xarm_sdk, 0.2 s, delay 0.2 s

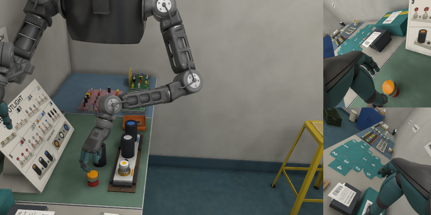R 679 -163 1163, 0 0 -100, 100 0 0, 96, tips 15 -12 123, 21 106 124, 4 106 125, -13 107 122. L 473 23 923, 0 -1 -100, -93 36 0, 61, tips 15 -9 125, 24 -85 125, 6 -85 125, -10 -40 66. Base. Camera 1300 267 1626, -88 0 -48, -3 100 5
right.set_servo_cartesian([679.3, -162.7, 1163.5, 180.0, 0.1, 90.0])
right.set_gripper_position(850)
right.move_thumb(14.9, -12.0, 123.1)
right.move_index(21.1, 105.6, 124.2)
right.move_middle(3.9, 106.3, 125.3)
right.move_ring(-12.6, 106.7, 121.6)
left.set_servo_cartesian([472.9, 23.0, 923.5, 179.9, -0.4, -110.9])
left.set_gripper_position(536)
left.move_thumb(15.2, -9.0, 124.6)
left.move_index(23.7, -84.5, 125.2)
left.move_middle(6.4, -84.6, 125.2)
left.move_ring(-9.8, -40.1, 65.6)
base.move(0.0, 0.0, 0.0)

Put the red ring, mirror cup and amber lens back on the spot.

right.set_servo_cartesian([679.1, -161.9, 1163.2, 180.0, 0.0, 90.0])
left.set_servo_cartesian([474.3, 18.0, 923.0, 180.0, -0.3, -110.3])
left.set_gripper_position(531)
left.move_thumb(15.2, -9.2, 124.6)
left.move_index(23.8, -85.1, 125.2)
left.move_middle(6.4, -84.8, 125.3)
left.move_ring(-9.8, -40.1, 65.7)
